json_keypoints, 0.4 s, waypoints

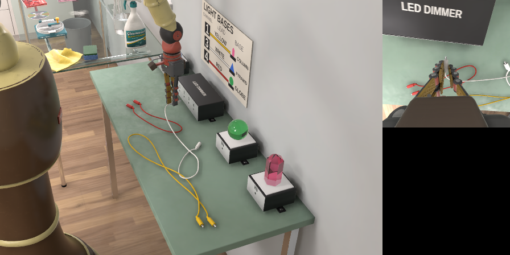R 571 284 69, 1 -1 -100, 44 -90 2, 11. Base. Camera 505 -1249 1026, 7 81 -58, 100 -8 1
{"arm": {"points": [569.1, 285.8, 189.0, 563.8, 298.1, 68.7, 577.5, 270.2, 69.3]}, "base": [0.0, 0.0, 0.000]}

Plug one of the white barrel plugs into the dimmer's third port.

{"arm": {"points": [581.6, 307.8, 166.9, 579.4, 317.4, 46.9, 585.7, 298.4, 46.9]}}
